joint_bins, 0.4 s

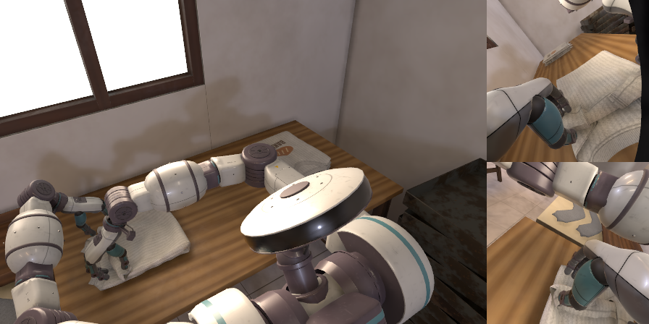R joints 127 0 -91 86 88 -62 3, 638 341 56, 1 -16 -99, 12 98 -16, 40, tips 22 28 153, 30 88 154, 6 89 155. L joints 102 45 -47 66 104 -92 -68, 852 337 57, 0 -10 -100, -7 99 -10, 41, tips 22 -28 153, 30 -88 155, 6 -89 155. Torso joints 281. Base. Camera -186 318 962, 71 -40 -58, -52 -86 -3

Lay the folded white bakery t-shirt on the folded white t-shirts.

127 129 129 129 127 131 128 87 128 128 128 128 128 128 128 128 128 129 128 128 128 127 128 128 87 128 128 128 128 128 128 128 128 128 128 128 128 128
